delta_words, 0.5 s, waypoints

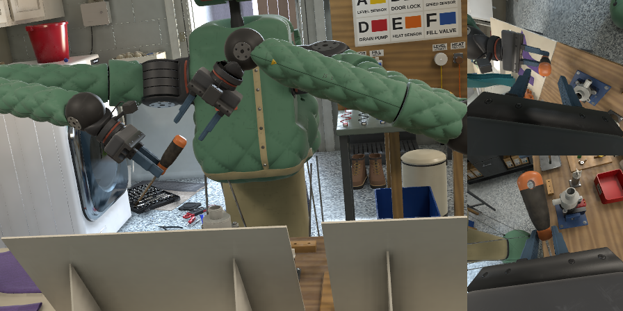R -216 386 1361, 70 70 -10, -14 0 -99, 26. L -129 294 1348, -66 75 10, 74 67 -11, 55. Camera 584, -3 27 96, 99 12 0

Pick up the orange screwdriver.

R right 0 close 15 L left 30 down 33 away 5 tipaway 0
